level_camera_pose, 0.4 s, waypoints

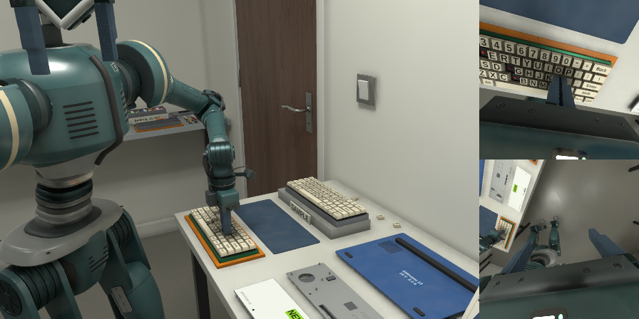R -205 48 573, 0 100 0, -41 0 -91, 110. L -69 553 1076, 0 100 0, 36 0 -93, 3. Base. Camera 599, -2 32 95, 100 6 0
R449512393500600500459500409110 L483638519500600500536500407003 B500500500

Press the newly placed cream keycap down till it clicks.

L483641519500600500536500407006
